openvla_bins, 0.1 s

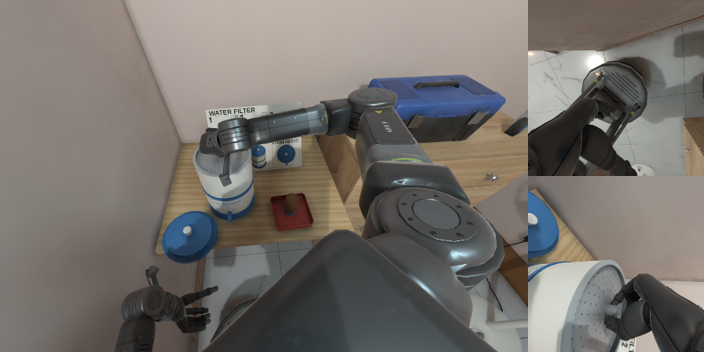R -140 -77 654, 15 6 99, -98 -13 15, 7, tips 18 30 124, 18 60 126, 7 45 62, -10 43 56, -22 42 51. L -174 404 638, 80 8 59, 34 -87 -35, 96, tips 15 12 123, 21 -106 124, 4 -106 125, -13 -107 122, -28 -104 102. Base. Head -39 50. Camera 730, 0 -65 -76

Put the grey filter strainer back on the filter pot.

129 127 127 128 128 128 22 128 128 128 128 128 128 128 128 128 128 128 128 128 128 128 128 128 128 128 128 128 255 128 128 128 128 128 128 128 128 128 128 128 128 128 128 128 128 128 128 128 128
